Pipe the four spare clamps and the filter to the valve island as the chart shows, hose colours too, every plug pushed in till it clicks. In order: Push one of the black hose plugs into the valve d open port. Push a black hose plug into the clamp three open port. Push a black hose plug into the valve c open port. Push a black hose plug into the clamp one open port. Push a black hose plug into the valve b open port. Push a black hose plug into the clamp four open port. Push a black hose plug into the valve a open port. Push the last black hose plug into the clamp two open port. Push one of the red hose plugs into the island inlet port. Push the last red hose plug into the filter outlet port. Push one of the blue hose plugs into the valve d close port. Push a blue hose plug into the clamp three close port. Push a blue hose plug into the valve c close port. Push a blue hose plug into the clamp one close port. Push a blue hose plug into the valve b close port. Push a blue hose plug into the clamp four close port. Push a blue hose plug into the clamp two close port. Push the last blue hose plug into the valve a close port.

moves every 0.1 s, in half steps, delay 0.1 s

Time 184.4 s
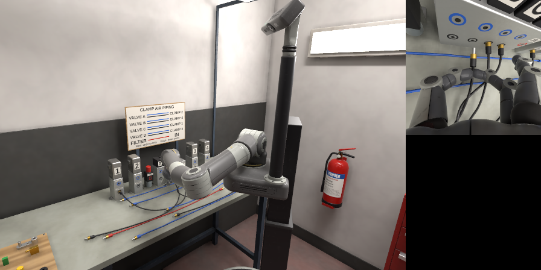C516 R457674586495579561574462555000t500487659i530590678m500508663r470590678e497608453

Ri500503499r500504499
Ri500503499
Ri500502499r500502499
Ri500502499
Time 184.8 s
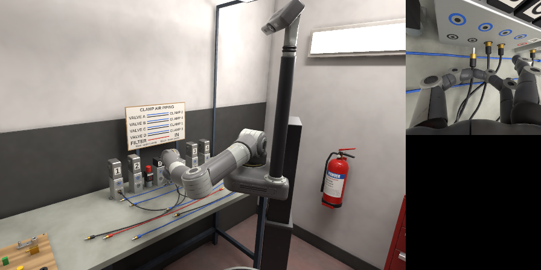C516 R457673586495579561574462555000t500487659i530592677m500508663r470593677e497608453

Rr500501499
hold
hold
hold
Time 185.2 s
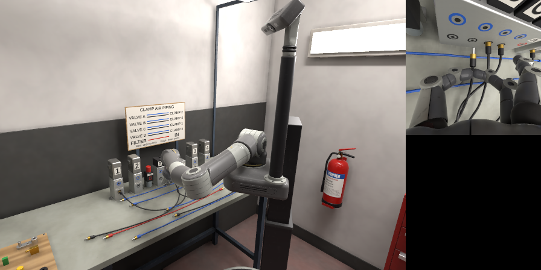C516 R457674586495579561574462555000t500487659i530594676m500508663r470594676e497608453

hold
hold
R497500505498498498500
R493498508495496497500
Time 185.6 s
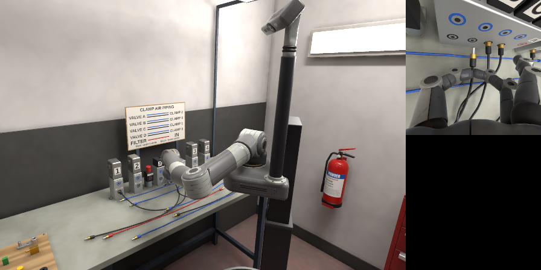C516 R457674586495579561574462555000t500487659i530594676m500508663r470594676e496608454

R492498510495496495500
R494498509495496495500
R492500512495496497500
R488500513
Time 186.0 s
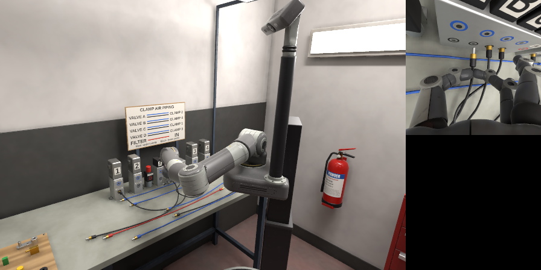C516 R455673589496582558571462559000t500487659i530594676m500508663r470594676e492606457

R489500515500504500500
R490498512502508502500
R488498513503512503500
R487500517505516503500t500514490m500476483
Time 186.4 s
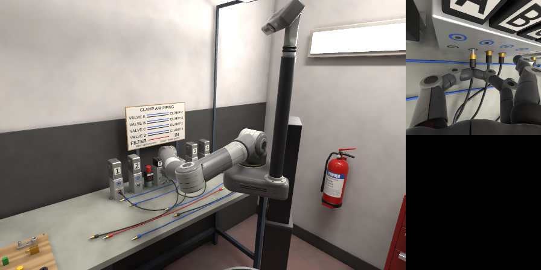C516 R453673591498582558573462556000t500487659i530594676m500508663r470594676e490606460

R488500521505514503500t500516489m500473480
R489500523503510503500t500518487m500470477
R487498523t500520486m500468474
R486498521t500522484m500466471
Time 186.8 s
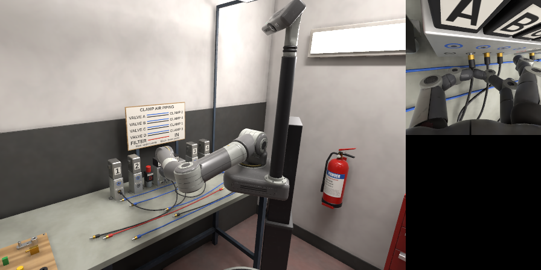C516 R452673593502580559578462549000t500487659i530594676m500508662r470594676e488606462

Rm500464470
R491500516t500522484
R492500512
R498500509
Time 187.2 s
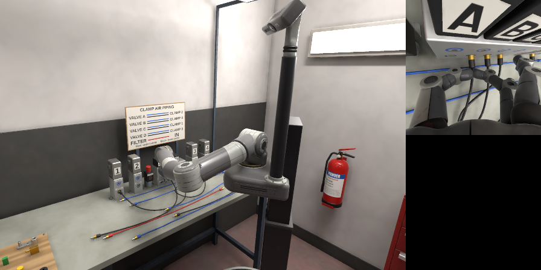C516 R451673593502581559578462549000t500488659i530594676m500508662r470594676e488606462

R500500502
R503500497
R503500497
Rm500465470
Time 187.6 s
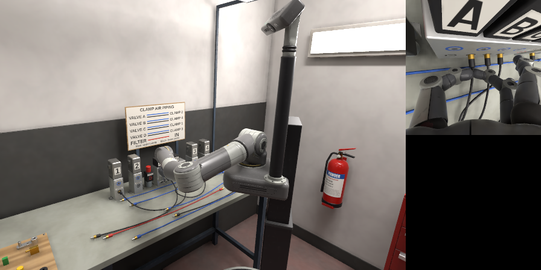C516 R452673593502580560579462549000t500488659i530594676m500508662r470594676e489606461

R502500500m500466472
Rt500519487i500496502m500470477r500496502
Rt500515490i500493503m500475482r500493503
Rt500512492i500494502m500480486r500494502
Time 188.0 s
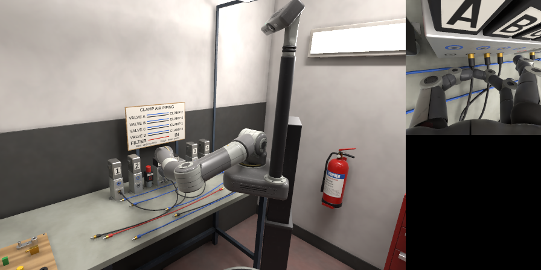C516 R452673592502580560579462549000t500487659i530593677m500508662r470593677e489606461

Rt500511493i500501500m500482488r500501500
Rt500503495i500516493m500493492r500516493
Rt500495498i500522489m500506496r500528485
Rt500492499i500526485m500511498
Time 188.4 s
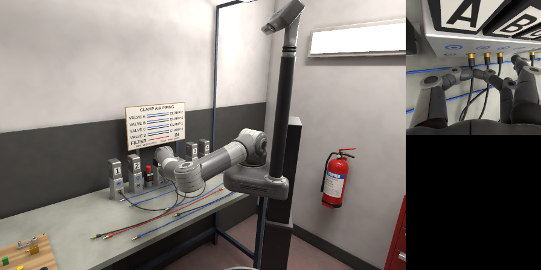C516 R452673592502580560579462549000t500486659i530597675m500509662r470597675e489606461

Rt500492500i500520486m500512499r500518488
Ri500515488m500508501r500513489
Rt500498500i500507494
Ri500507494
